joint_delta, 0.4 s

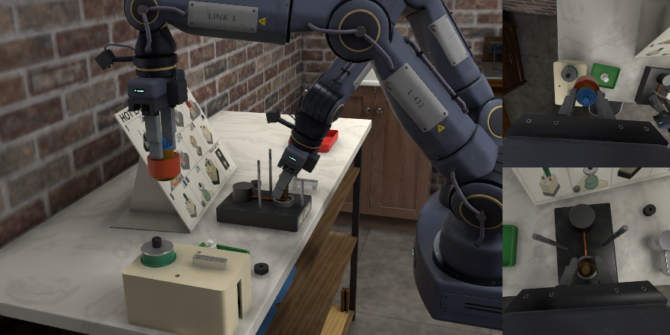R joints -34 39 -1 108 -57 35 78, 479 -6 73, 43 -1 -90, 0 -100 1, 32. L joints -11 40 -34 42 2 97 -15, 577 334 271, 0 0 -100, 0 -100 0, 35. Torso joints 511. Base. Camera 132 1123 555, 32 -88 -34, -94 -34 -3

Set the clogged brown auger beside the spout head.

R501494505498507507491470 L500500500499500501500465 B500500500
